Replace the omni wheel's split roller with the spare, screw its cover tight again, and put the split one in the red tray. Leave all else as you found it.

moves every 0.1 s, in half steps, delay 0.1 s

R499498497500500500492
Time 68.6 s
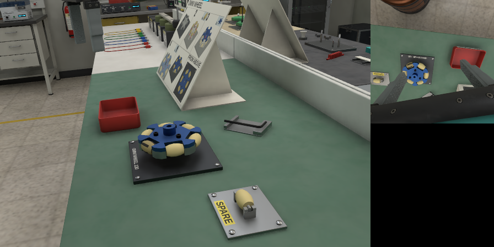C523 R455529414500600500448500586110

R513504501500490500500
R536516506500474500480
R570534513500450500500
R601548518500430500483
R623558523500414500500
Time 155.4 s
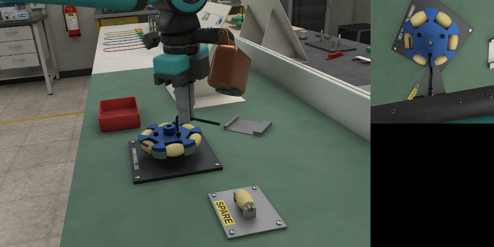C523 R500563395500600501563499578004

R476496487499634501500
R477498492499626502500
R480500496499608502500
R484500499500582502500
R488502500502554500500
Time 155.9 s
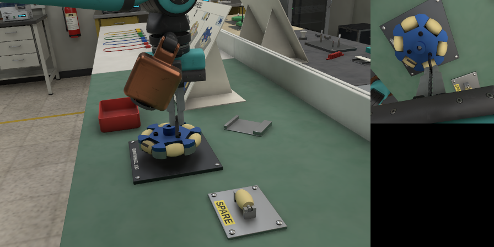C523 R495563393500600500600500496004

R492504499502530500500
R496506499500508500500
R500508500500494500500
R500506500
hold
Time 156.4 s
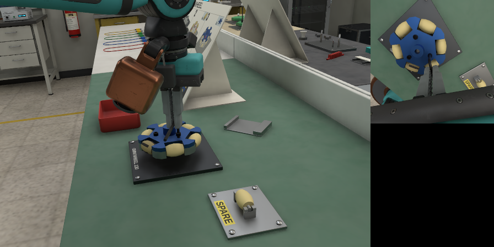C523 R494564393500600500598500481004

hold
R506498499500456500500
R516498499500410500500
R522498501500378500500
R524496507500370498500
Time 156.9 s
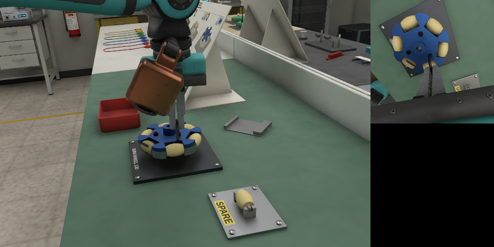C523 R496564393499600500599501514004

R522498511500368498500
R518498517501364498500
R515498521501364498500
R508498525501362499500
R503498526502362499500
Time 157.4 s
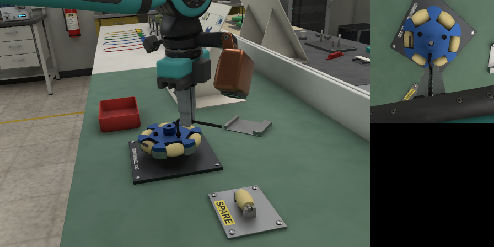C523 R501564396499600500540501592004

R498498528502362499500
R493498527502362500500
R487498525502362500500
R482498521502362501500
R478498517502362501500
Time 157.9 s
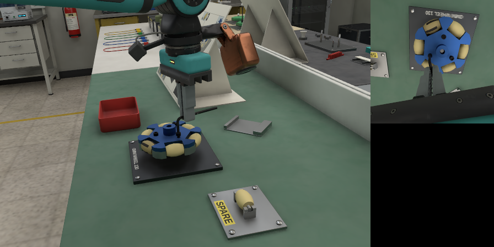C523 R500564402500600499440500580004

R474496511503364500500
R473496507503364500500
R472498501501364502500
R471498496500364500500
R472498490500366500500
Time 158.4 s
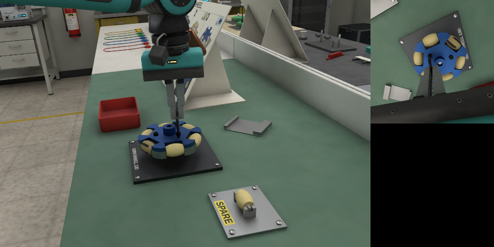C523 R495564404500600500401500489004

R474498486500368500500
R480498482499368502500
R484498478499370502500
R485498475499370501500
R491498473498370501500
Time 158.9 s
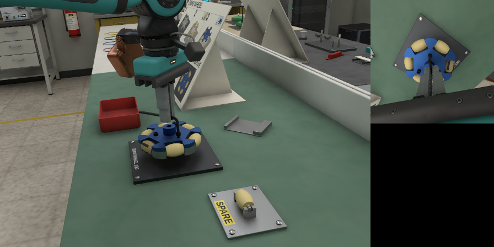C523 R490564401500600501457501410004

R497498474498368501500
R500498476498382500500
R501498484498422500500
R500498492498464500500
hold
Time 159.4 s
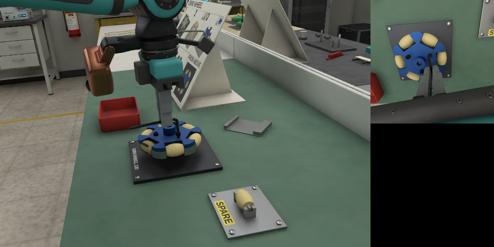C523 R490564397500600501537501407004

hold
hold
R497490501500516500500
R498484506500534500500
R496484511500566500500
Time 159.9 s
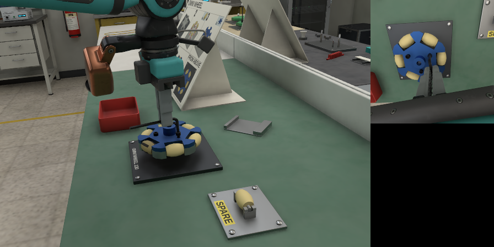C523 R490564397500600500534500406004

R496490518500594500500
R499496522500612500500
R503498522502616500500
R504498518502604500500
R506498513502588499500
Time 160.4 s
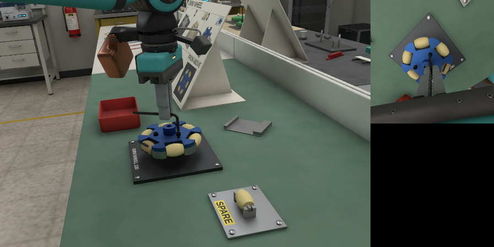C523 R490562401499600500462500407004

R504500509500560500500
R503502505500536500500
R500506500500512500500
R497508497501498499500
R497508497501492499500
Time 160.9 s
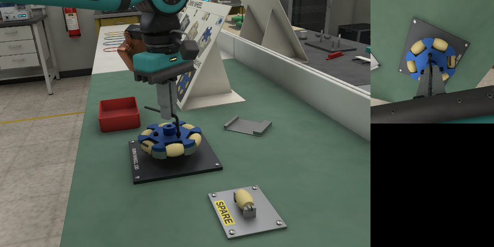C523 R491563403499600500433500426004

hold
hold
hold
R496498495500478500500
R493498492500458500500
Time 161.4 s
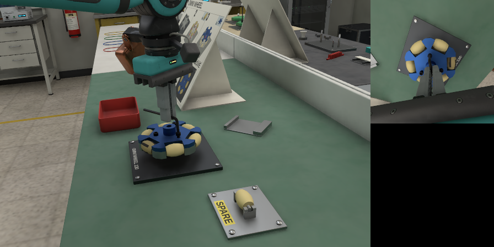C523 R491564402500600501435500424004

R494498492500460500500
hold
hold
R499498498500498500500
hold
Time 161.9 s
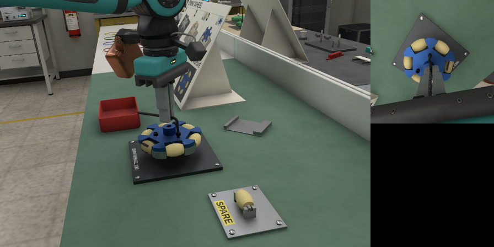C523 R490564402500600500452500412004

hold
R499490498500502500500
R500482500500512500500
R504476507500550500500
R510478513500590500500
R513484515500620500500
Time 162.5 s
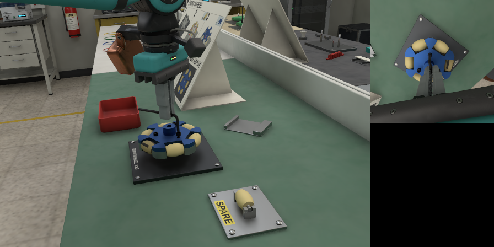C523 R491562402500600500444500417004

R515486513500632500500
R515490511500634500500
R513492506500634500500
R510494502500634498500
R508494496500634498500
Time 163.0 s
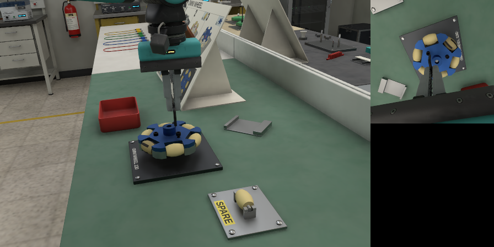C523 R494560405499600500400499499004

R507496493500634498500
R505498487500636500500
R503498483500636500500
R497498480500634500500
R492496479500634500500
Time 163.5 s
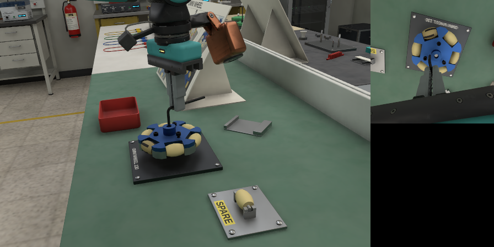C523 R496559403500600500447500585004

R485498477500634500500
R481496477500634500500
R477498479498634500500
R471498483498634501500
R466498486498634501500
